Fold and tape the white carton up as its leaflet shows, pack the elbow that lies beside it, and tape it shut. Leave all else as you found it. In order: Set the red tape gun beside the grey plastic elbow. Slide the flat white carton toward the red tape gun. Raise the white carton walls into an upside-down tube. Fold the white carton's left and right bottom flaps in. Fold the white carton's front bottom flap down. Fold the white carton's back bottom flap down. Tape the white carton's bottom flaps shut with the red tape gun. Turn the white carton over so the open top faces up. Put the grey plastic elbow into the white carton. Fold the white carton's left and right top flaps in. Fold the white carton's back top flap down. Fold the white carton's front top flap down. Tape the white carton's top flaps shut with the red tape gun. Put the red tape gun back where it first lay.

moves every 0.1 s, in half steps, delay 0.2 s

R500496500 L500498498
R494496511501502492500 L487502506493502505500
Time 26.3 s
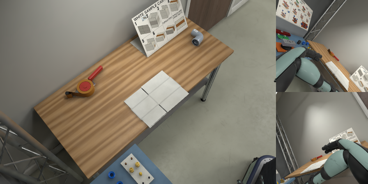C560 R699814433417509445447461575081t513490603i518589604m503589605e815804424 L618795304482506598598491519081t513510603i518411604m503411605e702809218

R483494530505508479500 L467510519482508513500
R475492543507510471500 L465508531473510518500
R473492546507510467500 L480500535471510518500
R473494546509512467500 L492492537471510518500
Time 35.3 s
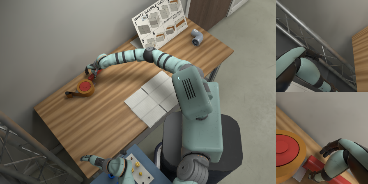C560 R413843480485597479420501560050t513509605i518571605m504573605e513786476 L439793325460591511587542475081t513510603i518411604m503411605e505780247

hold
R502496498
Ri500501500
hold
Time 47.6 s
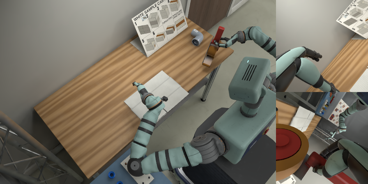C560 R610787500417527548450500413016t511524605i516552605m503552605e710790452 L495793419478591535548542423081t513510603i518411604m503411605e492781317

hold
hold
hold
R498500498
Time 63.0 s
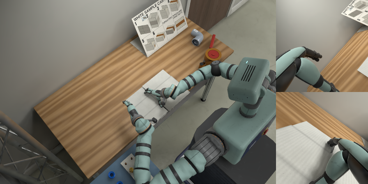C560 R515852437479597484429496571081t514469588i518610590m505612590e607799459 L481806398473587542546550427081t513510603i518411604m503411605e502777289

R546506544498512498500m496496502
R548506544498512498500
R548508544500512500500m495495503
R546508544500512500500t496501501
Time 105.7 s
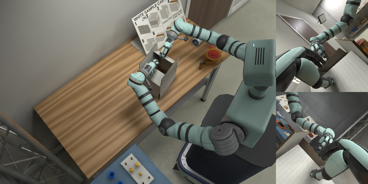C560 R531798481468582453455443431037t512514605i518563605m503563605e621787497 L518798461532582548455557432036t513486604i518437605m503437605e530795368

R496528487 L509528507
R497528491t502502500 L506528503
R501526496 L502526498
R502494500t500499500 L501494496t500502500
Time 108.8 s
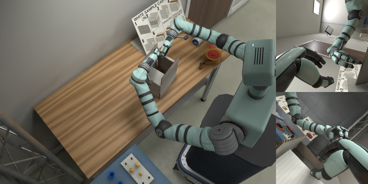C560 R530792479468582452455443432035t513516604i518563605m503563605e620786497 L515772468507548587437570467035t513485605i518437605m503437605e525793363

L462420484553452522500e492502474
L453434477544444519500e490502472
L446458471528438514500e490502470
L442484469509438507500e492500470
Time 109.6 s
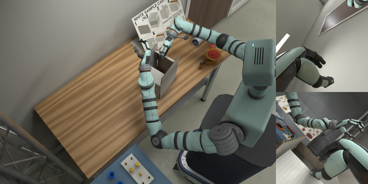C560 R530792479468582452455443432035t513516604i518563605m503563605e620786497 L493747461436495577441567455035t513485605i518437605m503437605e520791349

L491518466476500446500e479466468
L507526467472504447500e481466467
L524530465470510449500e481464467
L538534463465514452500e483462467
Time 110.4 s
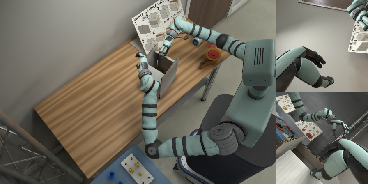C560 R530792479468582452455443432035t513516604i518563605m503563605e620786497 L495762445458567561489564424035t513485605i518437605m503437605e512778334

L565522447464524474500e493470479
L561516447467522479500e495474481
L556512450471522481500e495476483
L550508453474520484500e496480487
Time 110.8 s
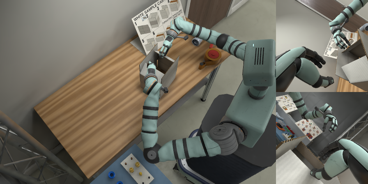C560 R530792479468582452455443432035t513516604i518563605m503563605e620786497 L510769434484588544488542410035t513485605i518437605m503437605e511772328

L543504458478518486500e498484490
L536502465481516489500e499486494
L526500474487512492500e499490496
L517498482493506495500e500494498
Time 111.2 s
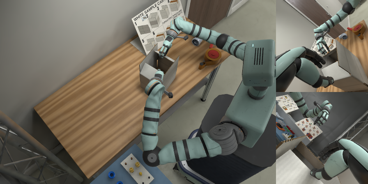C560 R530792479468582452455443432035t513516604i518563605m503563605e620786497 L522772423500596527478526406035t513485605i518437605m503437605e510767324

L507498491496504497500
hold
L502498500
hold
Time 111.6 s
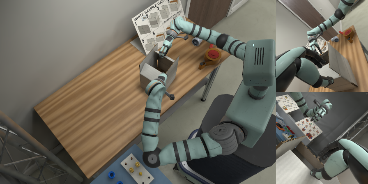C560 R530792479468582453455443432035t513516604i518563605m503563605e620786497 L525773418505598520473521406035t513485605i518437605m503437605e510766322

hold
hold
hold
L502498500
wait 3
Rt499495501i500506500m500502501
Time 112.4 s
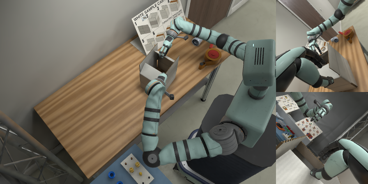C560 R530792479468582453455443432035t513516604i518563605m503563605e620786497 L525773419506598520473521406035t513485605i518437605m503437605e510766323

Rt499481500i500522497m500514500
Rt499467495i500533493m500531495
Rt499463487i500537486m500537489
Rt499472486m500532487
Rt500484488i500514490
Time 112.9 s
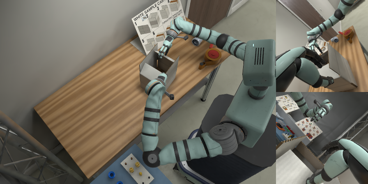C560 R530792479468582453455443432081t512491603i518590602m503585603e620786497 L525773419506598520473521406035t513485605i518437605m503437605e510766323

Rt501493493m500509494
Ri500503498
L502498500t500502499i500498500m500497500
R495500495507500493500 L492502513513496496500t500508499i500492500m500492500
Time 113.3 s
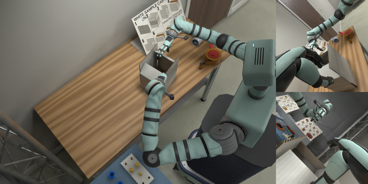C560 R530792479468582453455443432081t512469590i518609590m503610592e620786497 L525773419506598520473521406035t513485605i518437605m503437605e510766323

R485502492518500489500 L479508529525494494500t500510500i500490500m500490500
R479502491523502485500 L470512534531494493500
R479502489523502485500 L470514536533492493500
R479504489523500485500 L472516536535492493500
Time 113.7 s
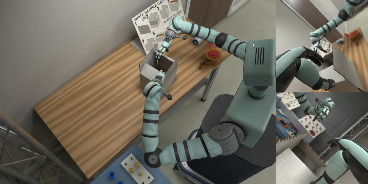C560 R528793478473587460452452427081t512469589i518610590m503610591e618784497 L522774424508594532477533409051t513492604i518429605m503429605e511771323

R481504491523500485500 L474514534535492493500
R481502491523502485500 L481514531533492493500
R481502491523502485500 L490514527531492493500
R481504489523500485500 L509514520525484496500
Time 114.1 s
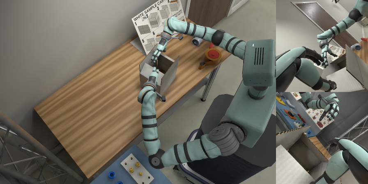C560 R523795477484596475447470421081t512469589i518610590m503611591e611777497 L516778432511582556484557419056t513495605i518427605m503427605e517787326

R481504489523500485500 L529512511516474500500e540558500
R481502489522502487500 L546510501514470502500
R483506491520502487500 L557510497512470502500
R489522492513500492500 L561508497512470502500
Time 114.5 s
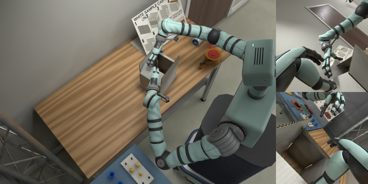C560 R519797476495600492444490418081t512469589i518610590m503611591e604771494 L518781437503572569496570428056t513495605i518427605m503427605e525800328

R498542498 L559510497512468502500
R502552500 L555514500512468502500
R504552501 L550520506510470502500
R502540498 L544530515508476503500e594542521
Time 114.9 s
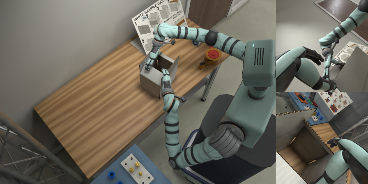C560 R517804475500600500443500418081t512469589i518610590m503611591e599770491 L530784436486565575512576436056t513495605i518427605m503427605e542817331

R502528498t501500500 L537540522506482503500e560522505
R502526500i500499501 L528552529504486503500e541514498
R502528502 L525558534504488503500e536510500
R502522502i500498501m500499502 L525560536504488503500e540510504
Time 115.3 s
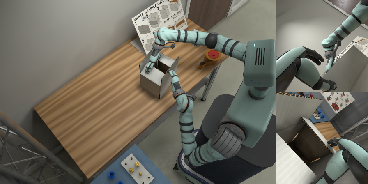C560 R517811474499600500443500417081t512469588i518611589m503612590e600774489 L539791440472560575521580444056t513495605i518427605m503427605e563827336

L523556536504490501500e549510512
Rm500497503 L503534533502494500500e525504520
Ri499498501 L480510525496498499500e486496524
Rt501501501m501496503 L471500520490500496500e464492523
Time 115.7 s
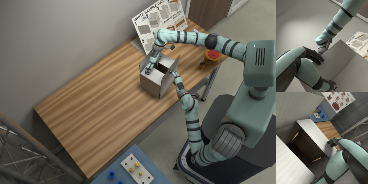C560 R517813474499600500443499418081t513468588i518611589m503613589e599775489 L544804448466558574525582448056t513495605i518427605m503427605e573829337

Rm501495503 L473498516487500494500e458488524
Ri501498502m502495504 L474502514483498491500m499498501e450484523
R504510499m503494504 L472508514481498491500m498497502e440480521
Rt504500501m504494504 L474512512479500491500m498497502e438478519
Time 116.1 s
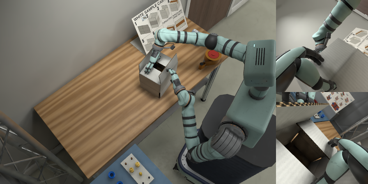C560 R517813475499600499443499418081t511469588i516610589m501613589e600776489 L539804452468564570527577442055t513495605i518427605m505429604e568828342

Ri502498502m504493504 L476516512479500491500m498497502e441476515
Rt505500502i503498502m505492505 L478520509479498491500m497498501e447474514
Rt505500501 L483522507479498491500e451474513
Rm504492505 L487520504481498491500m497499501e466480513
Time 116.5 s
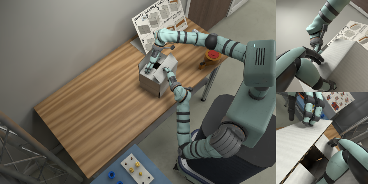C560 R517813475499600499443499418081t511469589i517610590m502613589e600776489 L534807454472575560532567432056t513495605i518427605m505426605e555823346

Ri502499501m504492505 L492518501483500491500m497500501
Rt503501500m503491505 L496520499489500494500m498501501
R504508501503500496500t501501500 L496522499m499502501
Rt501501500 L496516499496498497500m499503500
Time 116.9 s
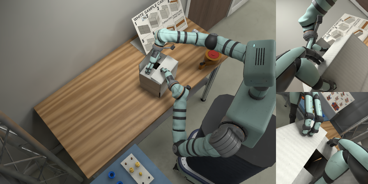C560 R517813475499600499443498418081t514469589i519609590m504612590e600776489 L533812455476583551535556425058t513495605i518427605m502423606e548819348

Ri499500500m501490505 L498508500m500504500
R502508500 Lm500506500
Rt501501501 L498506500496500499500
Rm501490505 Lm500507500
R504506501t500503503i499497502m500491505 Li499502501m501508500
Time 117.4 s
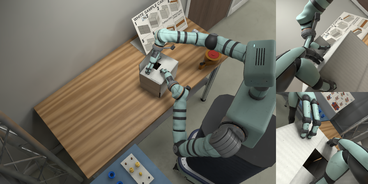C560 R517813475499600499443499418081t514469588i519609590m505612590e600776489 L533814455476583550536556425059t513495605i518425605m502422606e549819348

R504484503t499505505i499495504m499492505 Lm501509499
R505460505m499493505 Li499503501m501510499
R505442505i500495504m499496504
R506438503t500502502i500495504m500497504 Lm501510499
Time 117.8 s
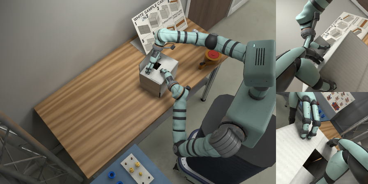C560 R517812475500600500443499418081t513470590i518607592m504608593e600775489 L532814455476583550536556425059t513495605i518425605m502422606e549819348

R504436503i500495504m500496504 Lm501511499
R503438505t500502502i500494504m500494504 Li500503500
R499442506t500503502i500493504m500494504 Lm501511499
R495448509498500502500t500504503i500493504m500494504 Lm501512499
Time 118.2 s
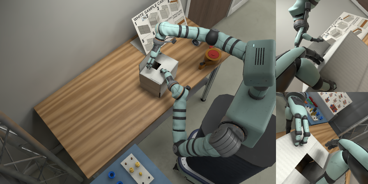C560 R518799476500600500443500418081t513474594i518601597m504603598e600768492 L532813455476583550536556425058t513495605i517426606m503424605e549819348

R485456518489504508500t500504502i500495503m500494503
R474466526479510515500t500504502i500495503m500494503 Li500502500m501512499
R466472533477512521500t500504503i500495503m500494503
R462478535476512523500t500504503i500494503m500495502 Lm501512499
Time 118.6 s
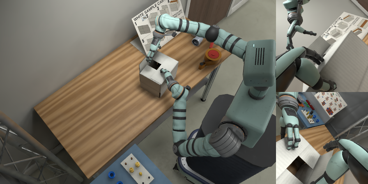C560 R516788479497600496442496419081t513479597i518593602m504595603e598763492 L532813455476583550536556425057t513495605i518427606m503425605e549819348

R465484533474512522500t500504502i500494502m500494501 Lm501512499
R469492528477512521500t500506503i500495501m500495500 Lm501513499
R477502519486508514500t500507503i500495500m500495500
R486510510495504505500i500495500m500495500 Li499501500
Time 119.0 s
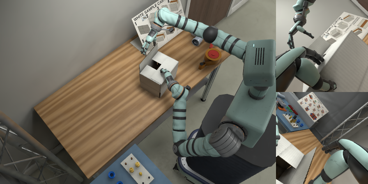C560 R508783485481596478438471427081t513483600i518587605m504588605e595762489 L532813455476583550536556425057t513495605i518427605m504425605e549819348

R495518503t500506502i500496500m500495500
R500524498i500495500m500495500
R504526499t500504501i500495500m500495500 Lm500513499
R504526499t500507501i500495500m500495500
